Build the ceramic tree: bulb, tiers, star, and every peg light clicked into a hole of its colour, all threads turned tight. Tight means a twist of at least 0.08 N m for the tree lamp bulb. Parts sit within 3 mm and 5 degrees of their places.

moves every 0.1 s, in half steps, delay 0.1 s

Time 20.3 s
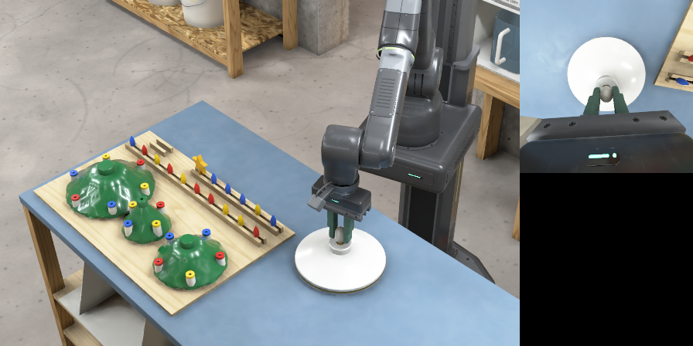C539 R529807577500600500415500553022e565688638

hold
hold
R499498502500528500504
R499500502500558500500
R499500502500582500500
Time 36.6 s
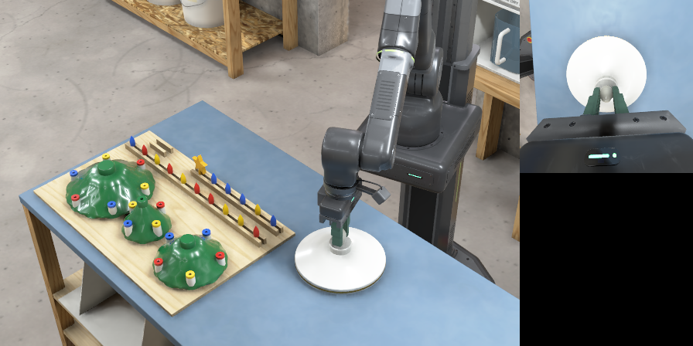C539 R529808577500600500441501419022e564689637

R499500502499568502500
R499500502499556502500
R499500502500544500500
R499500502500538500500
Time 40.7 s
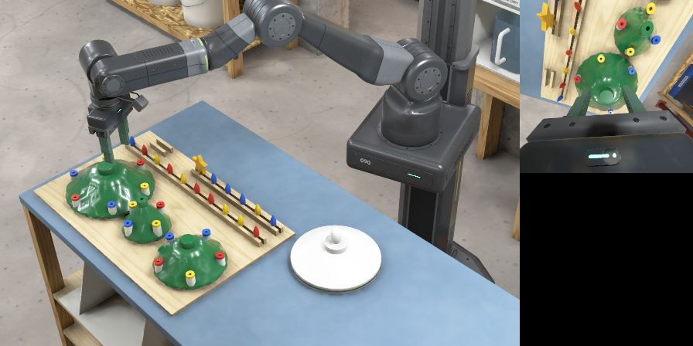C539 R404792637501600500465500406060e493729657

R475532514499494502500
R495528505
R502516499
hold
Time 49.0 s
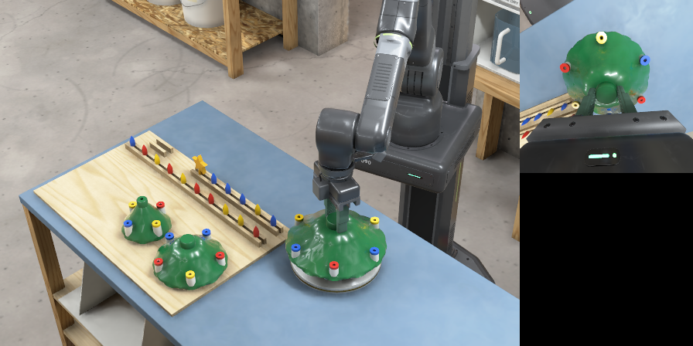C539 R527798578501600500540500408039e565685643

hold
hold
hold
R501496502
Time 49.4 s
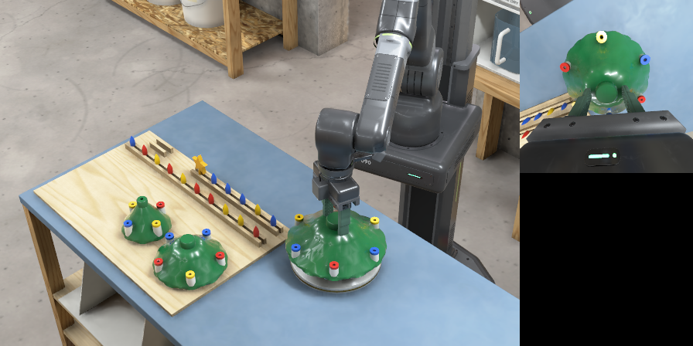C539 R526797578501600500540500408056e565685643

R501484502499500502500
R499468502
R485450502500496500500
R465440501500490500500
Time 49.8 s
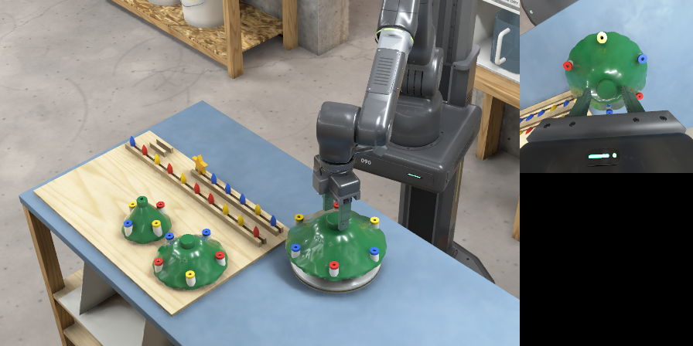C539 R525791578500600500541500409056e566684646

R435444501500484500500
R415454501500480500496
R402468502500478500500
R400478501500476500500
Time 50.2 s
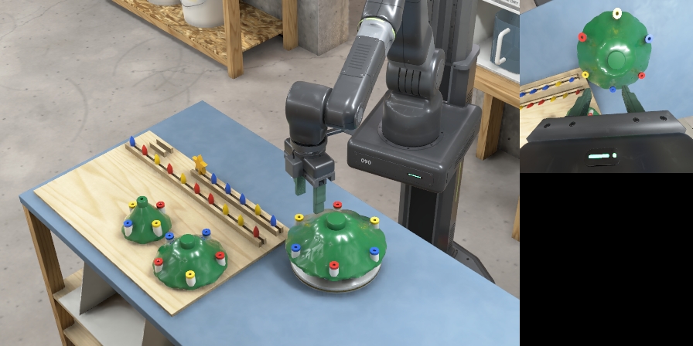C539 R508781577500600500554500416056e559685646

R398488501500476500500
R398494501500476500500
R398504503499476502500
R398512501499476502500
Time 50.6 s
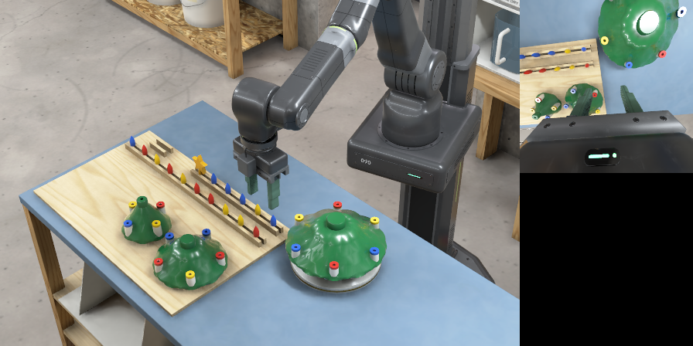C539 R484780577500600500569499427052e546692640

R400520501499476502500
R402528500499476502500
R406536501500476500500
R413544501500478500500
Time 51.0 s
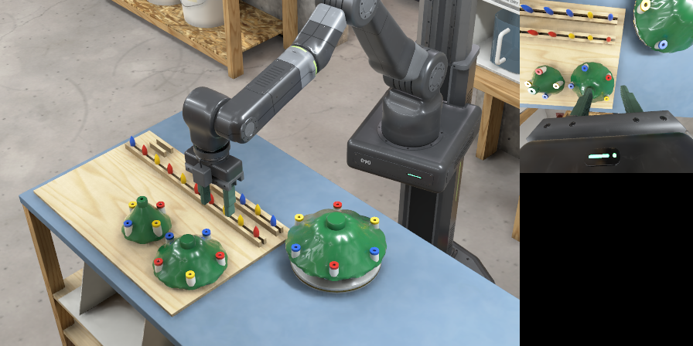C539 R462786577501600500581499441052e532704634

R427554501499482502500
R448558500499488502500
R475550501499494502500
R496536501
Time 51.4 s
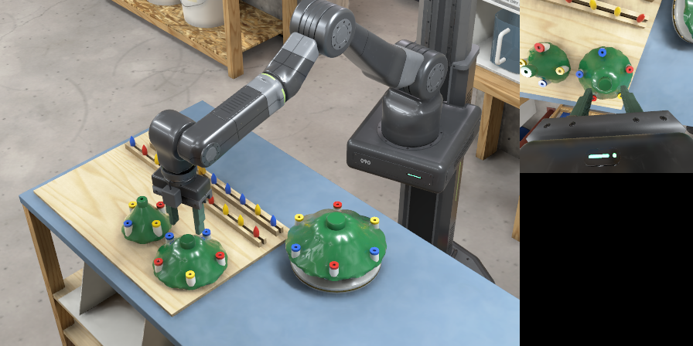C539 R450798577500600500586500450052e522715630

R504516501
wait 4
R504498501
R504498499
hold
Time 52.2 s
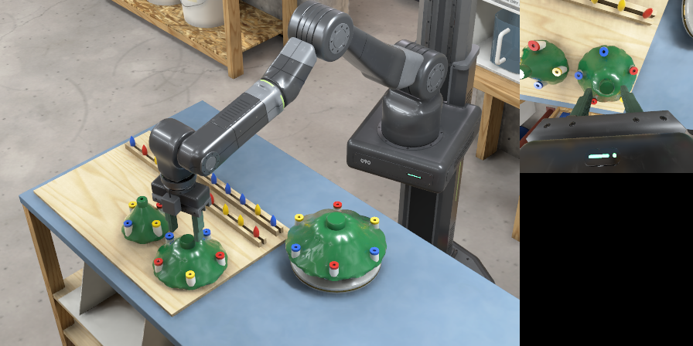C539 R450801577500600500586500450052e522715630

hold
R501500502
R503510503
R504522501
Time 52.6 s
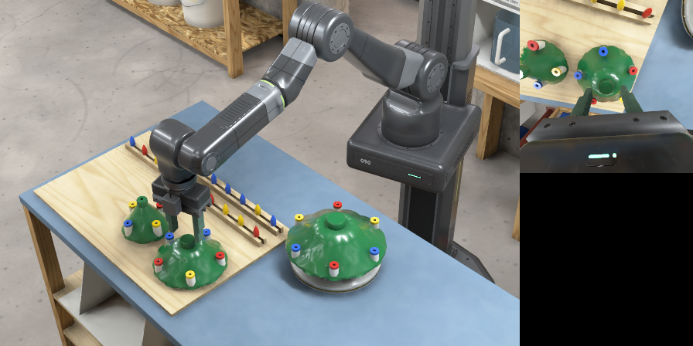C539 R450802577500600500586500450052e522715629

R502528501
R501526502
R501516502
hold
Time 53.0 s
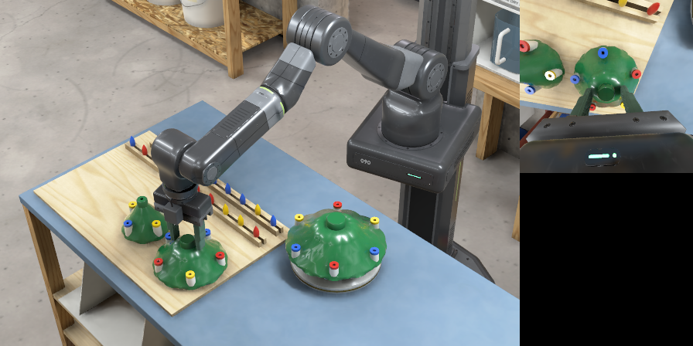C539 R450807577500600500586500450052e521717628

hold
R504496501500500500460
R504496501500500500460
R502498501500500500460
R502498501500500500460
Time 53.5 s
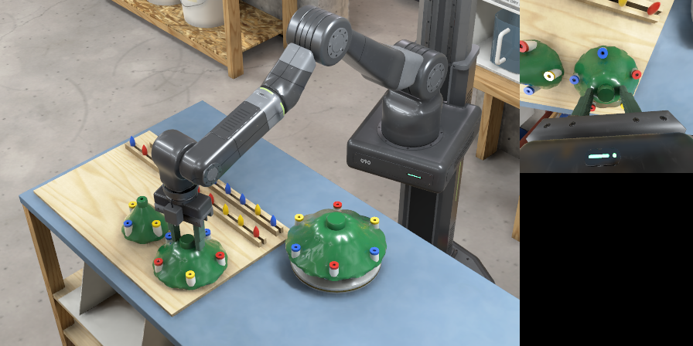C539 R450807577500600500586500450032e521717628

R502498501500500500469
hold
R502496501
R502482501
R506464502
R522442502
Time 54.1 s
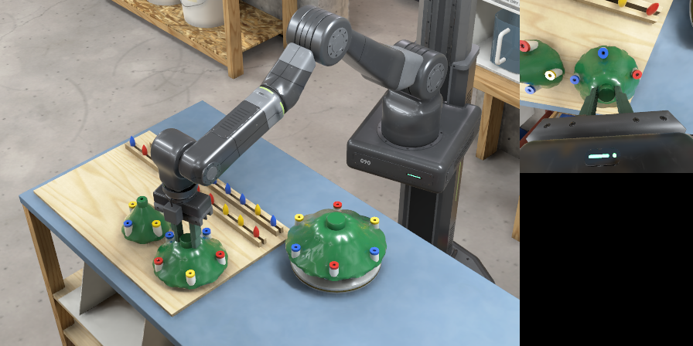C539 R451804577500600500586500450032e522716629

R543428502
R564424501
R581428502500498500500
R589432502
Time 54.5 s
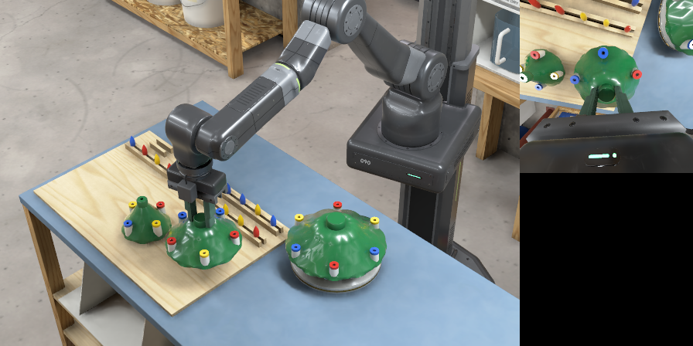C539 R463789577500600500587500450032e532703634

R591436502
R593440503
R595442501500498500500
R595446501
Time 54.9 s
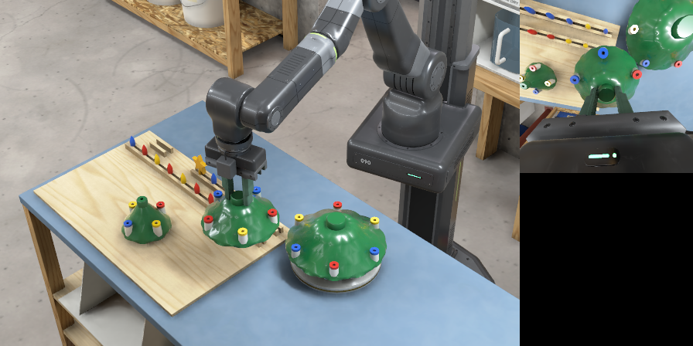C539 R484776577500600500587500451032e547691641

R597450502
R599456501
R601462501500498500500
R603474502
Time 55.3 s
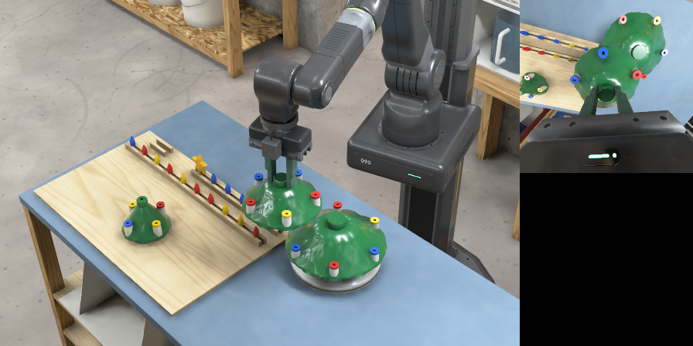C539 R505767577500600500587500452032e560683649

R603490502
R589518502
R570538503
R541542501
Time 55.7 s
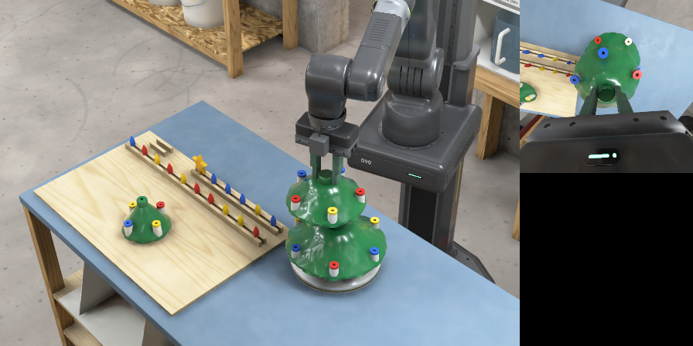C539 R525771577499600500588500452032e568680653

R516534502
R501518502
hold
hold
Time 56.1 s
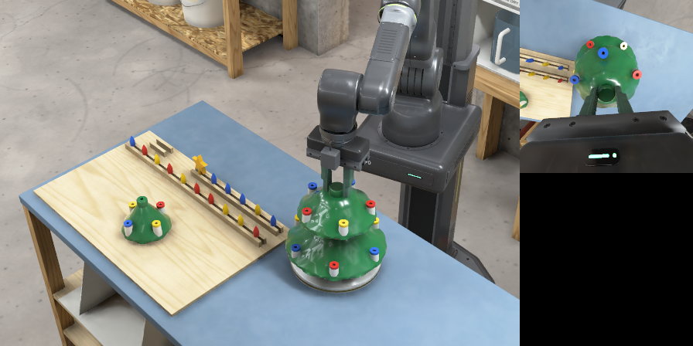C539 R527776577500600500588500452032e568680652

R501496502
hold
hold
R499498504
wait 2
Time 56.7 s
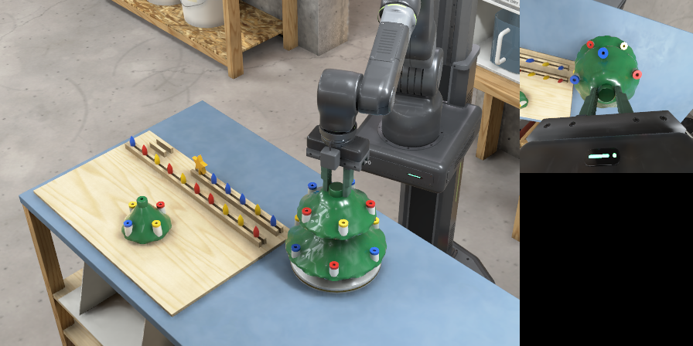C539 R527776578500600500588500452032e568680652

hold
R501508502
R501518504
R499520504
R499516502
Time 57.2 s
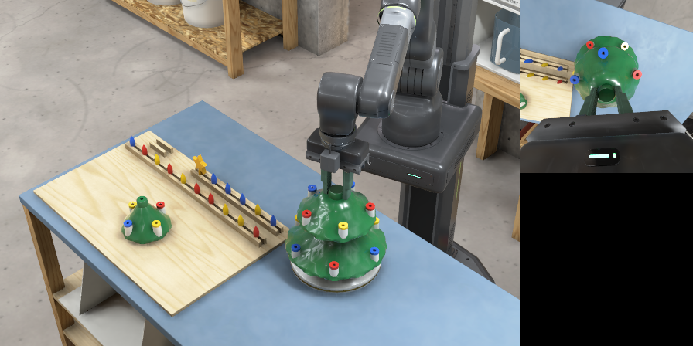C539 R527779578500600500588500452032e568681651

R501516502
R501514502
hold
R501500502
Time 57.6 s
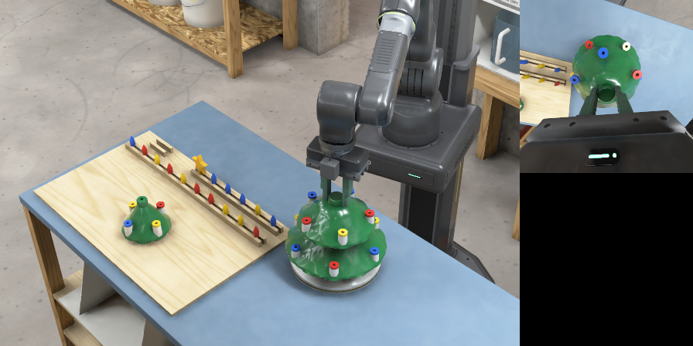C539 R527783578500600500588500452032e567681650

hold
hold
R501496502
hold
hold
hold
R499498502500500500517
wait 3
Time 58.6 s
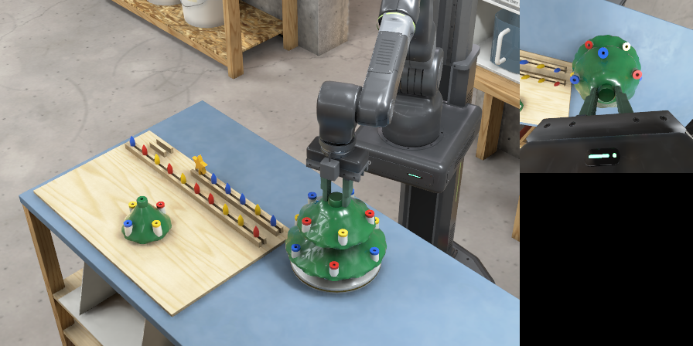C539 R527783578500600500588500452033e567682649

hold
R501500502
R501494502
R501478502
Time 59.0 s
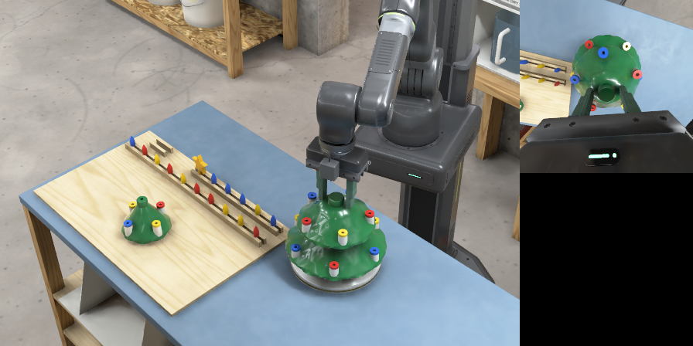C539 R527782578500600500588500452049e567682650

R495462505
R479448509
R455448514500504500500
R425462523500508500500
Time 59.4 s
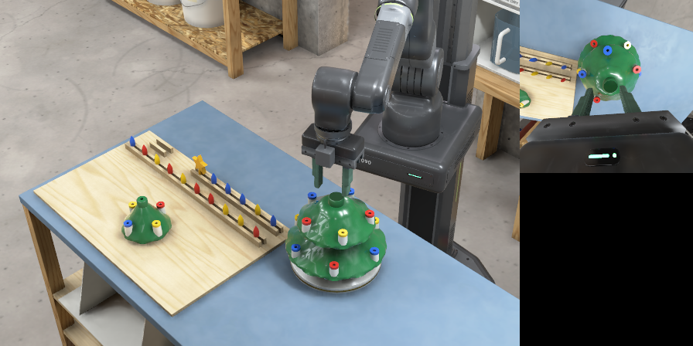C539 R521772579500600500587500451049e567680653

R405478528500508500496
R398492530500510500500
R396502531500510500500
R396510531500510500500
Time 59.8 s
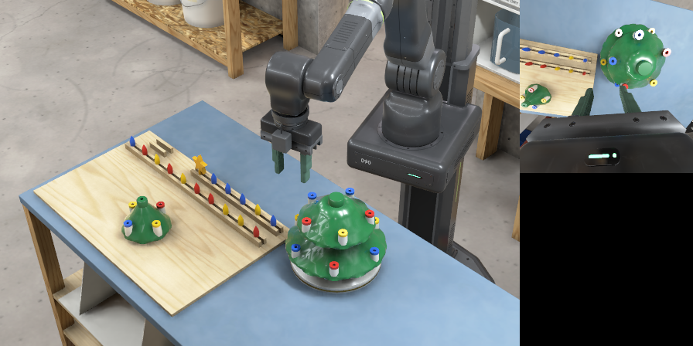C539 R499770585501600500583500445049e557683651

R396514529500510500500
R398516530499510502500
R398516532499510502500
R398516532501510502500
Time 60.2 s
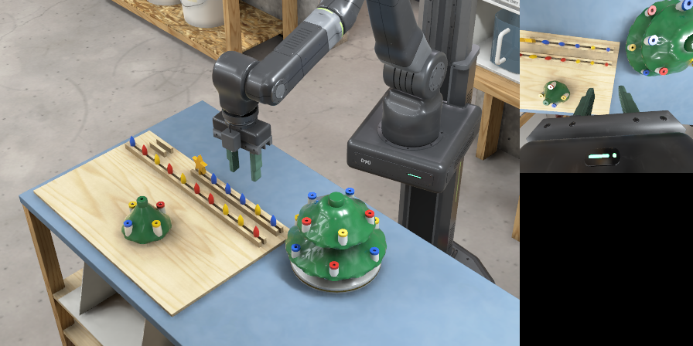C539 R476774592501600500579499438045e544688648

R398518530501510502500
R401520529500510500500
R400522531500510500500
R401524529499510502500
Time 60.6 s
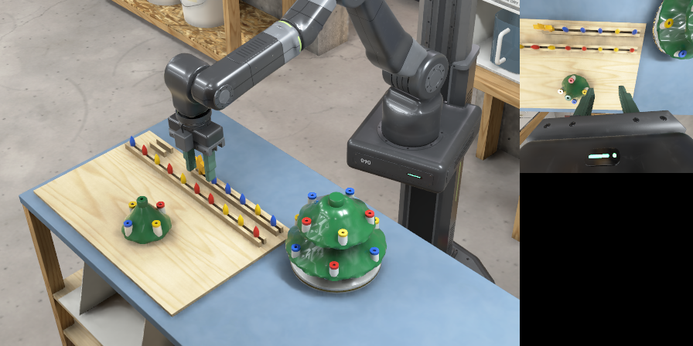C539 R453779598501600500574500432045e529698645

R403528529499510502500
R405534528499510502500
R412542525499508502500
R425552523499508502500
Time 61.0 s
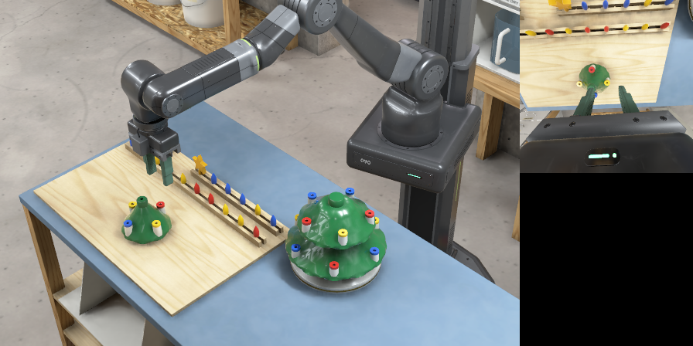C539 R431787604500600500569500427045e514711644

R448556517500506500500
R475548508
R495532503
R504514501
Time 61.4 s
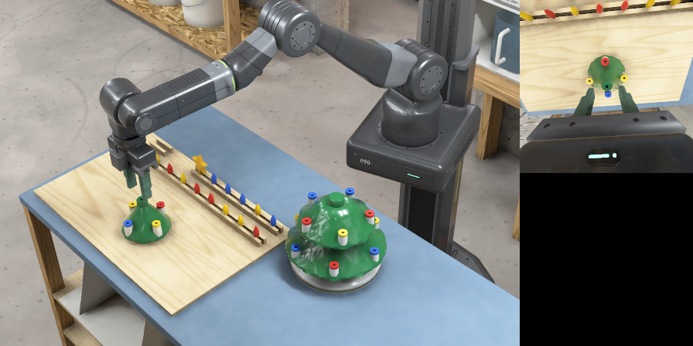C539 R424797606501600500567499426045e507720643

hold
hold
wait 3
R504496499
hold
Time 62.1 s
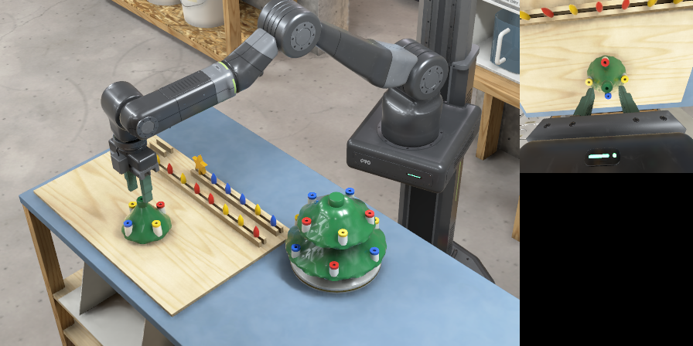C539 R424798606501600500567500426045e507720642

hold
hold
R504510501
R504522501
R504528501
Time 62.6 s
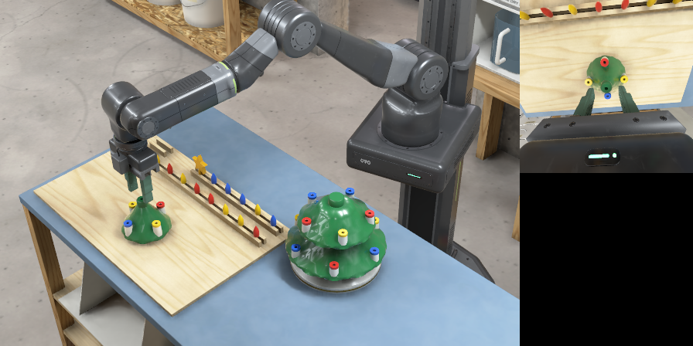C539 R424800606501600500567500426045e507720642

R504526501
R504514501
hold
hold
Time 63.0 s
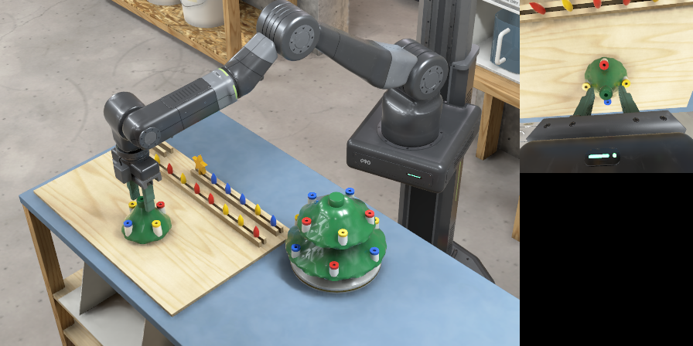C539 R424804606501600500567500426045e506721642

R502498501499500502460
R502498501500500500460
R504498501500500500460
hold
hold
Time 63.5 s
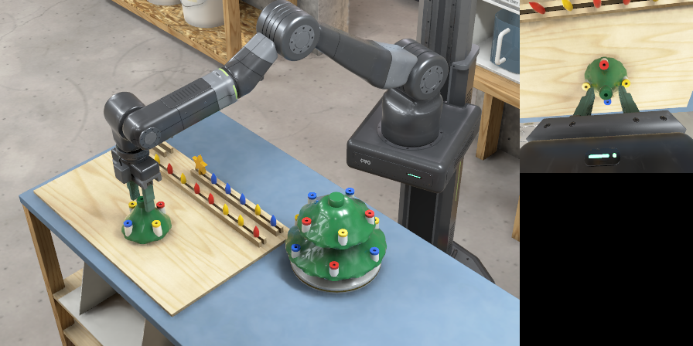C539 R424804606500600500567500426035e506721642

R502498501500500500476
R502496501
R502484501
R504472501
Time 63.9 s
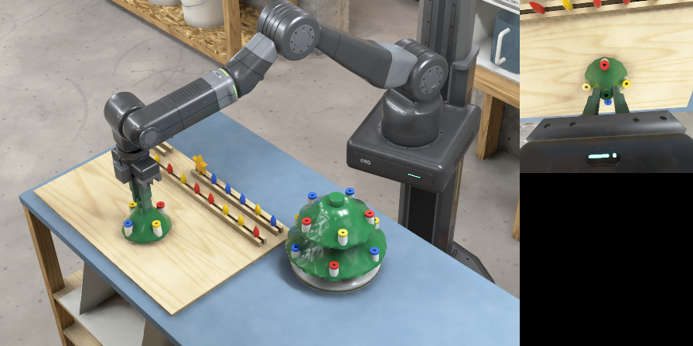C539 R424804606500600500567500426024e506721642

R515466498500502500500
R527466493500504500500
R549458487500506500500
R571448482500508500500
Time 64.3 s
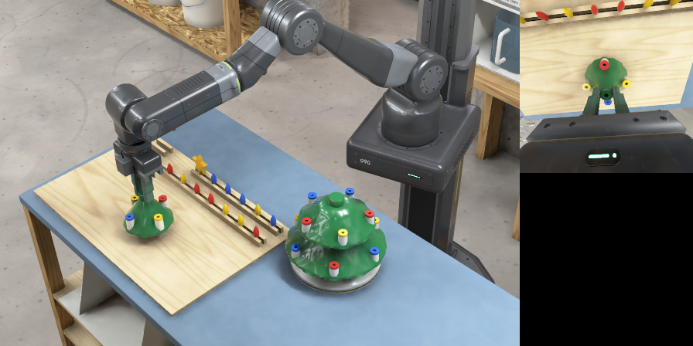C539 R428797605501600500565500424024e511714643

R585440478499508502500
R589440477500510500500
R591440478501512498500
R592440476500510500500
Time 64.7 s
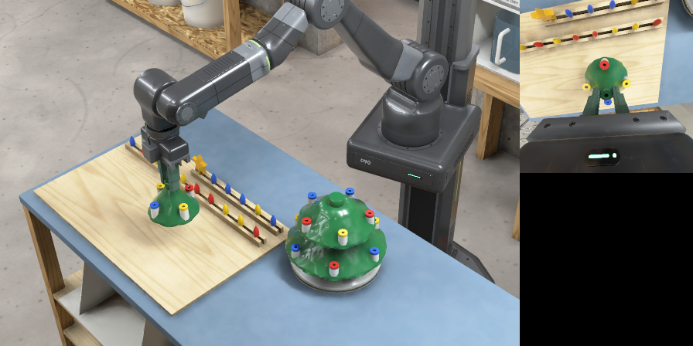C539 R449783599500600500558500419024e526700645

R592440476500510500500
R592440476500510500500
R592442476500510500500
R592442476500510500500
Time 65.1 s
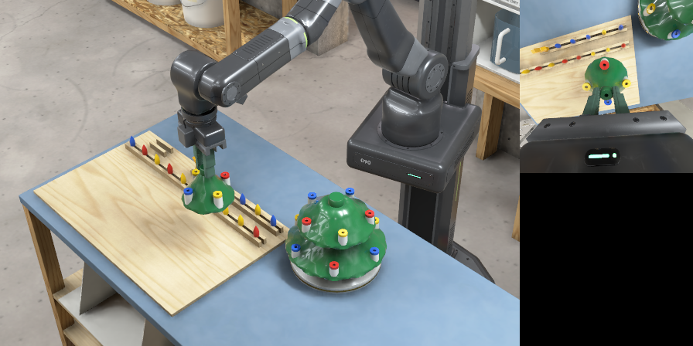C539 R466772594500600500553500415024e541690648

R592442476501512498500
R594444476501512498500
R594444476500510500500
R594446476500510500500
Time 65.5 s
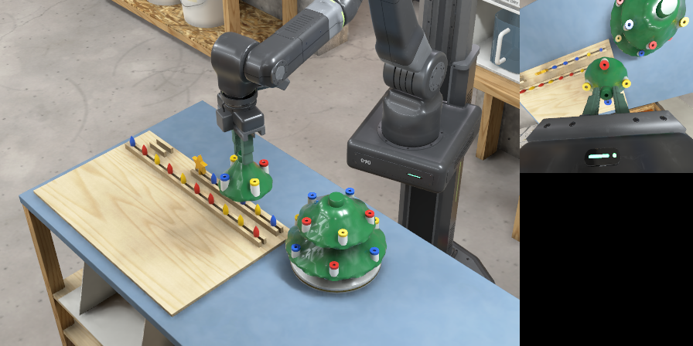C539 R487760589500600501545501411024e554683652

R594450474498510499500
R597454473498510499500
R601464474500510500500
R601482474500508500500
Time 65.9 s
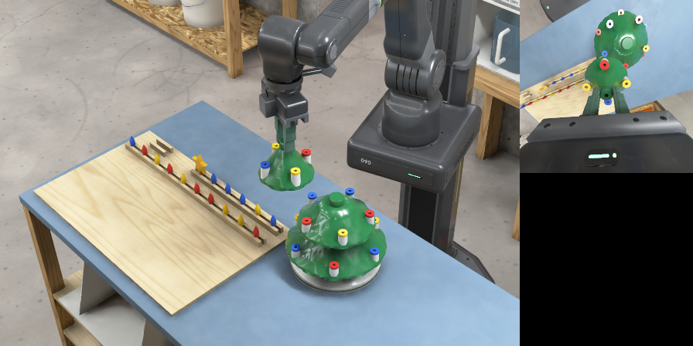C539 R508750583500600500538500407024e565679657

R589512477500506500500
R573536483501506498500
R544542491
R518536497
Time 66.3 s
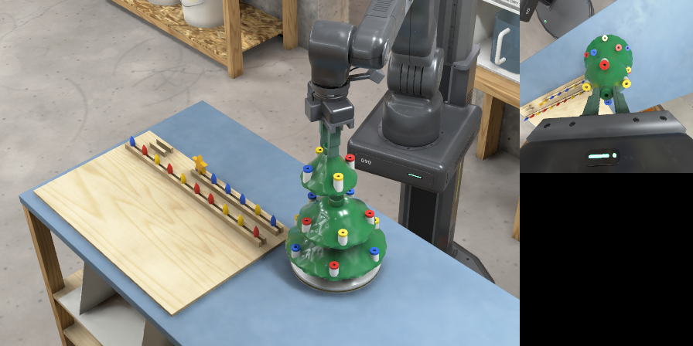C539 R526754578500600501533501406024e570678657

R502520501498500499500
hold
hold
R501498502
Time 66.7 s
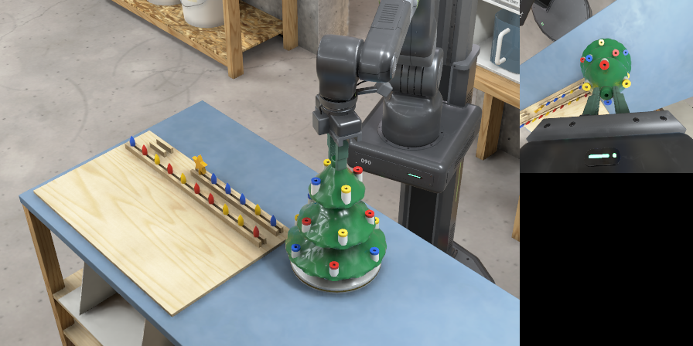C539 R527758577500600500533500406024e570678657

R501498502
hold
R499498504
hold
R499498504
R501498504
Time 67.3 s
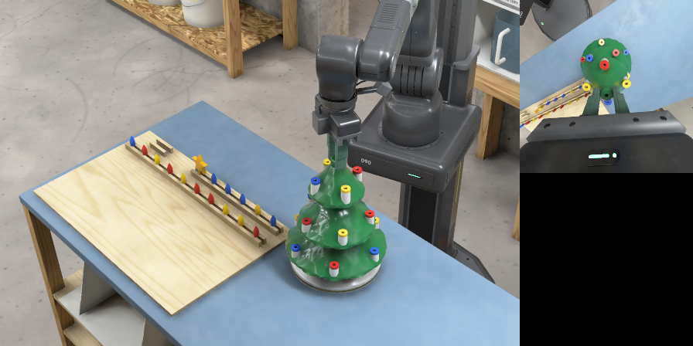C539 R526758578500600500533500406024e570678657

hold
hold
R501508502
R501520502
R501522502
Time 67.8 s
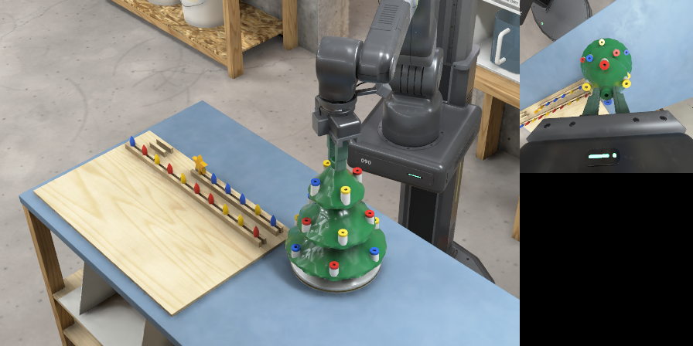C539 R527761578500600500533500406024e570679656

R502520501
R501518502
R501516502
hold
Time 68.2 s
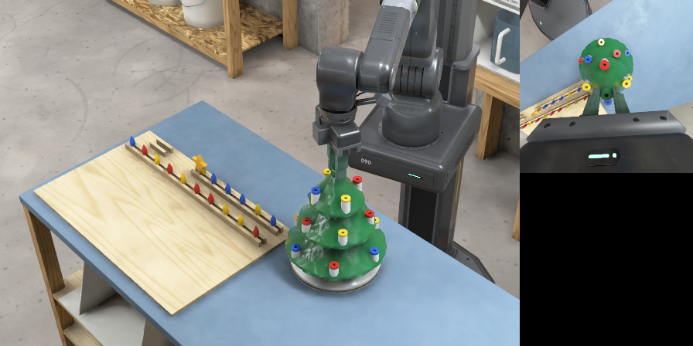C539 R527765578500600500533500406024e569679655

hold
R499502502500500500517
hold
hold
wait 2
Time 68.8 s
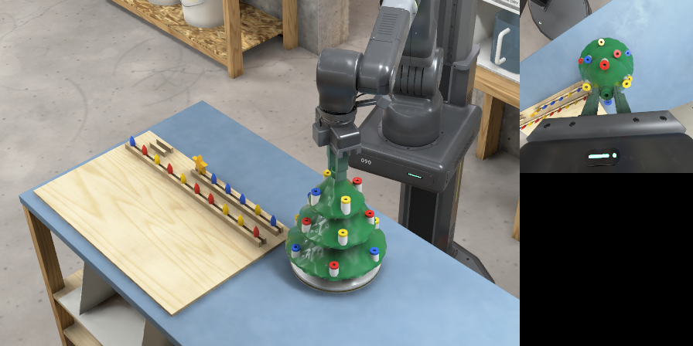C539 R527766578500600500533500406041e569679655

hold
R501496502
R501482502
R499466504
R493452510500504500500
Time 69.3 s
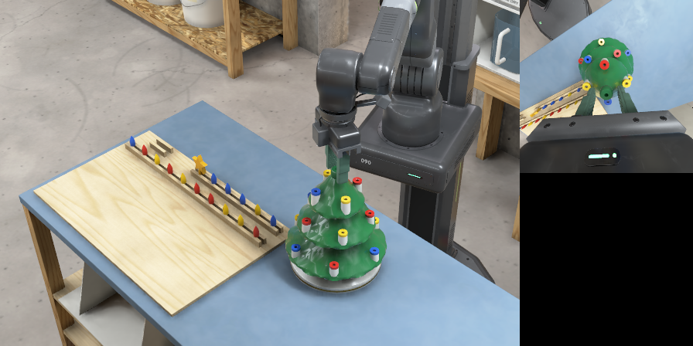C539 R527763578500600500533500406041e570679656

R482450522500510500500
R462466541500518500500
R443488557500526500489
R432510566500530500500
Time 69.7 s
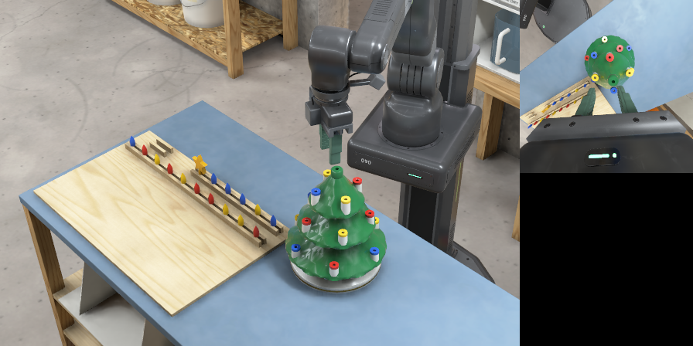C539 R520755584500600500523500403041e568677661

R429524570500532500500
R431534570500532500500
R431538568501532502500
R431540568501532502500
